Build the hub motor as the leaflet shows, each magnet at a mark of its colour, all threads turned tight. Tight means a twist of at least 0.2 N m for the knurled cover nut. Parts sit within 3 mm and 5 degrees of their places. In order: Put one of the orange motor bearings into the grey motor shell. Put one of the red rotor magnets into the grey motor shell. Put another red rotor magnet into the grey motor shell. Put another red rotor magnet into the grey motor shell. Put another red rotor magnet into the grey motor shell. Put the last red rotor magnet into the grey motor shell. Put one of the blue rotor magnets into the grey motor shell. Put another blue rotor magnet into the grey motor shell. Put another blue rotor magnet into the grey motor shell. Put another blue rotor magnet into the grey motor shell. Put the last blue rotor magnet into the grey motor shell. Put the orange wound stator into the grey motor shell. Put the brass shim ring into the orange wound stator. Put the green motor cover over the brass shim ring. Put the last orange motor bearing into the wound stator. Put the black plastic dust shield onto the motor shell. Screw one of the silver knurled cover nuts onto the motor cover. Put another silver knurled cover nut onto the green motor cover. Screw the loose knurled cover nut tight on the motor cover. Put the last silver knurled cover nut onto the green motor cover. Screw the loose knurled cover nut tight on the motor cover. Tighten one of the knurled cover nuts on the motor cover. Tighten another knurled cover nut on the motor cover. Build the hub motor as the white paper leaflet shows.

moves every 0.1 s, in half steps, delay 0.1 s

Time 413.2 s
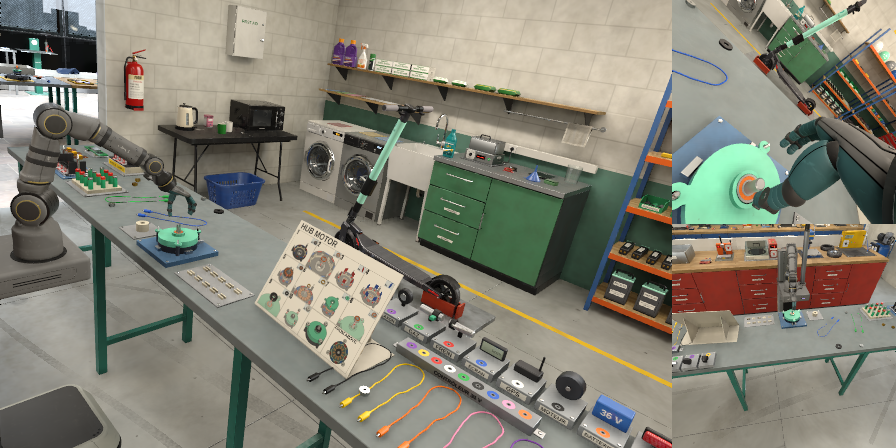C520 R380659657501600501577499563060t513503605i518576606m504575605e307578597

R502502504 B547541501
B550543501
B548542501
B544537501
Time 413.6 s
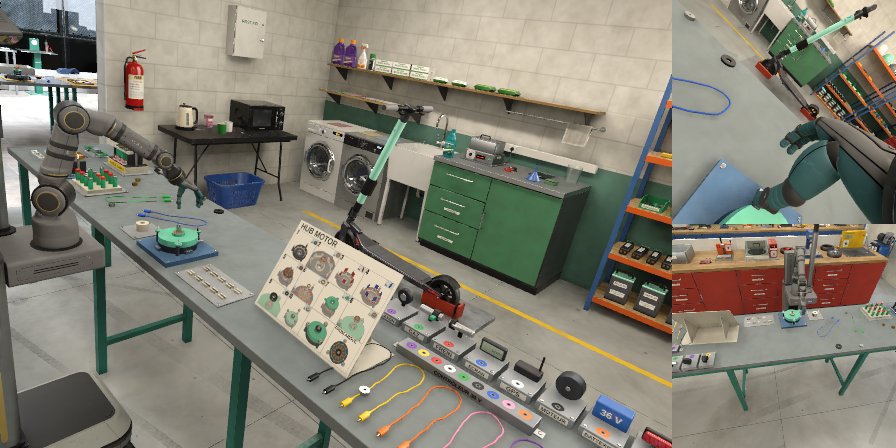C520 R380659683501600500577499564060t513503605i518576606m504576605e308578622

B536531501
B527523501
B515513500
hold
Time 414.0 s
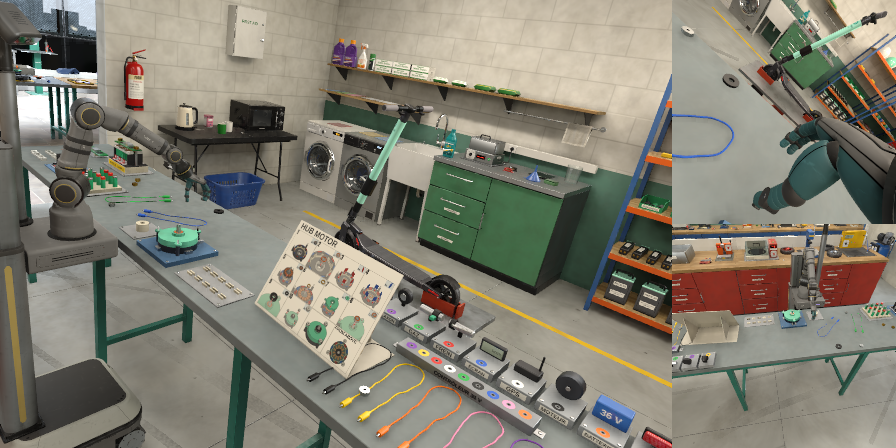C520 R381660702501600500577499564060t513503605i518576606m504576605e308578637

hold
hold
hold
hold
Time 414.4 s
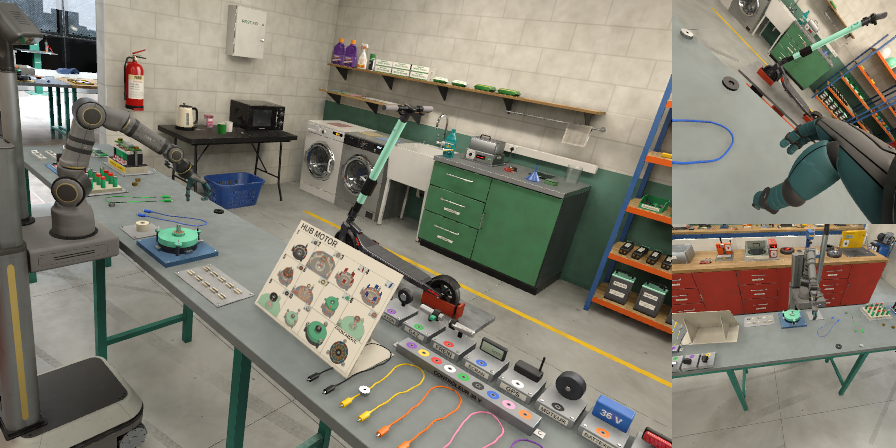C520 R381659701501600501577499564060t513503605i518576606m504576605e309578637

hold
hold
R504500530500496500500
R509500563500492500500
R514500609500486500500
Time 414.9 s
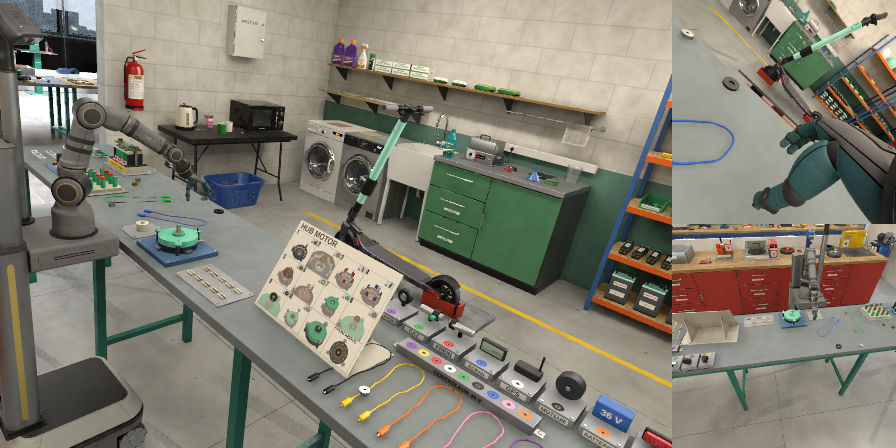C520 R381659703501600500577499564060t513503605i518576606m504576605e310579638

R519498641500482500500
R522498663500480500500
R521498671500480500500
R523500675500480500500
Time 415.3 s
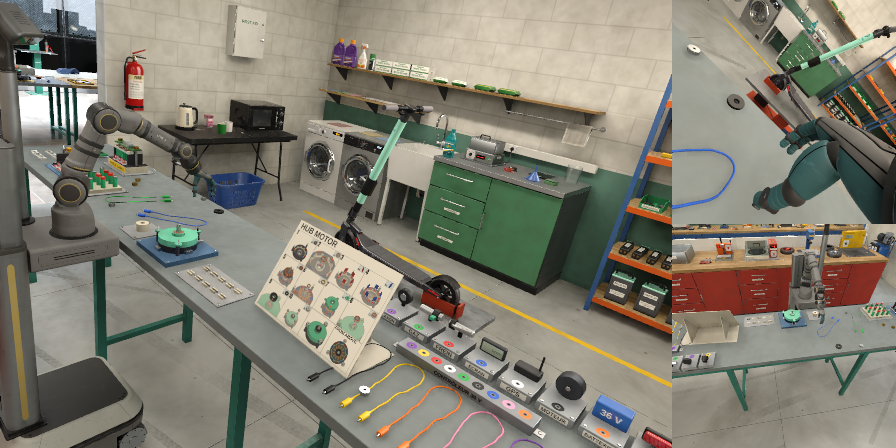C520 R384659723501600500571500571060t513503605i518576606m504576605e322585648

R521502675500478500500
R521512673500478500500
R521530667502478500500
R517568641502482500500
